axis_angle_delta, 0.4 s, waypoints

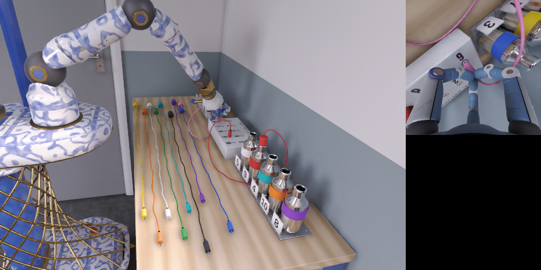R 693 138 88, 49 36 -80, 69 41 60, 2, tips 0 -7 130, 9 5 132, -8 5 133. Base. Camera 316 -892 559, 25 85 -47, 97 -25 6

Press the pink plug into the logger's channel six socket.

position: -0.1 0.1 -1.7; rotation: 0.09 0.99 -0.11 0.4; gripper: 0.0; thumb: 0.0 0.2 0.0; index: -0.8 -0.4 -0.5; middle: 0.8 -0.4 -0.5
base: 0.0 0.0 0.0
